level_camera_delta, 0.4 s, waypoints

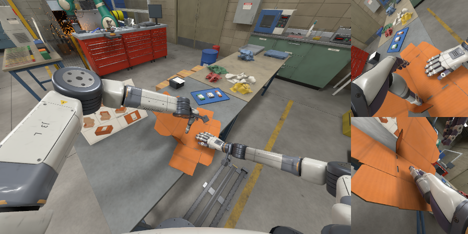R 202 691 406, -25 94 24, -66 -35 66, 23, tips 56 104 75, 27 139 102, 6 144 111, -17 141 102, -40 123 85. L 94 502 443, 1 100 0, -54 1 -84, 96, tips 15 13 123, 21 -106 124, 4 -107 125, -12 -107 122, -27 -102 104. Base. Head -2 45. Camera 1459, 0 70 71, 100 0 0

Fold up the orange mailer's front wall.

R537487487497500497503t500500500i500504495m499506495r499504496l500501499 L524543546501500499499t500500500i500500500m500500500r500500500l499497498 B500500500
